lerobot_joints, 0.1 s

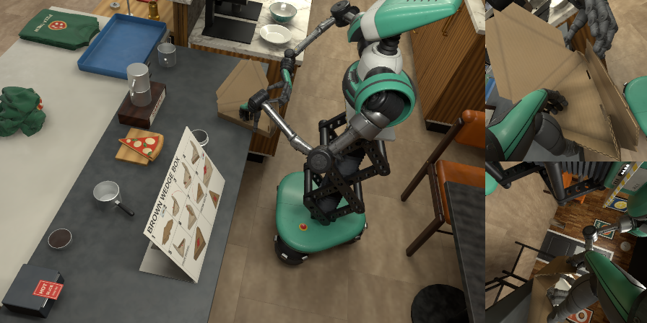R joints 47 73 -80 117 -26 32 1, 376 -95 943, 67 62 -40, -68 74 0, 96, tips 15 -14 123, 21 104 125, 4 106 125, -13 108 121, -28 104 103. L joints 31 18 -33 98 47 -88 -32, 450 49 903, -6 15 -99, -32 93 16, 72, tips 13 -2 124, 22 -90 125, 4 -87 125, -12 -85 122, -28 -87 109. Torso joints 329. Base. Camera 481 1262 2096, -1 -64 -77, -99 -11 10
{"right_j1.pos": 47.4, "right_j2.pos": 73.3, "right_j3.pos": -79.8, "right_j4.pos": 117.1, "right_j5.pos": -26.4, "right_j6.pos": 31.7, "right_j7.pos": 1.3, "right_grip.pos": 100, "right_thumb_x.pos": 15.5, "right_thumb_y.pos": -13.8, "right_thumb_z.pos": 122.5, "right_index_x.pos": 21.0, "right_index_y.pos": 103.9, "right_index_z.pos": 124.8, "right_middle_x.pos": 3.7, "right_middle_y.pos": 106.4, "right_middle_z.pos": 125.1, "right_ring_x.pos": -12.7, "right_ring_y.pos": 107.8, "right_ring_z.pos": 120.8, "right_little_x.pos": -28.0, "right_little_y.pos": 103.6, "right_little_z.pos": 102.7, "left_j1.pos": 31.4, "left_j2.pos": 18.0, "left_j3.pos": -32.7, "left_j4.pos": 97.5, "left_j5.pos": 47.4, "left_j6.pos": -88.2, "left_j7.pos": -31.8, "left_grip.pos": 75, "left_thumb_x.pos": 13.5, "left_thumb_y.pos": -1.6, "left_thumb_z.pos": 124.1, "left_index_x.pos": 22.3, "left_index_y.pos": -90.4, "left_index_z.pos": 124.7, "left_middle_x.pos": 4.1, "left_middle_y.pos": -87.2, "left_middle_z.pos": 124.7, "left_ring_x.pos": -12.4, "left_ring_y.pos": -85.1, "left_ring_z.pos": 121.7, "left_little_x.pos": -27.5, "left_little_y.pos": -87.0, "left_little_z.pos": 109.2, "t1.pos": 329.0, "forward.pos": 0.0, "left.pos": 0.0, "turn_left.pos": 0.0}

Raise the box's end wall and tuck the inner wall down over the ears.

{"right_j1.pos": 46.8, "right_j2.pos": 73.2, "right_j3.pos": -79.7, "right_j4.pos": 118.1, "right_j5.pos": -26.0, "right_j6.pos": 28.6, "right_j7.pos": 1.2, "right_grip.pos": 100, "right_thumb_x.pos": 14.9, "right_thumb_y.pos": -11.8, "right_thumb_z.pos": 122.9, "right_index_x.pos": 21.0, "right_index_y.pos": 106.0, "right_index_z.pos": 124.6, "right_middle_x.pos": 3.5, "right_middle_y.pos": 106.2, "right_middle_z.pos": 125.2, "right_ring_x.pos": -13.3, "right_ring_y.pos": 105.8, "right_ring_z.pos": 121.6, "right_little_x.pos": -28.5, "right_little_y.pos": 104.4, "right_little_z.pos": 102.5, "left_j1.pos": 31.8, "left_j2.pos": 17.6, "left_j3.pos": -34.4, "left_j4.pos": 95.6, "left_j5.pos": 45.5, "left_j6.pos": -88.6, "left_j7.pos": -31.4, "left_grip.pos": 71, "left_thumb_x.pos": 14.7, "left_thumb_y.pos": -6.8, "left_thumb_z.pos": 124.0, "left_index_x.pos": 20.8, "left_index_y.pos": -90.1, "left_index_z.pos": 125.2, "left_middle_x.pos": 4.2, "left_middle_y.pos": -87.3, "left_middle_z.pos": 125.4, "left_ring_x.pos": -12.5, "left_ring_y.pos": -84.9, "left_ring_z.pos": 121.7, "left_little_x.pos": -27.6, "left_little_y.pos": -87.1, "left_little_z.pos": 109.2, "t1.pos": 328.4, "forward.pos": 0.1, "left.pos": 0.0, "turn_left.pos": 0.0}
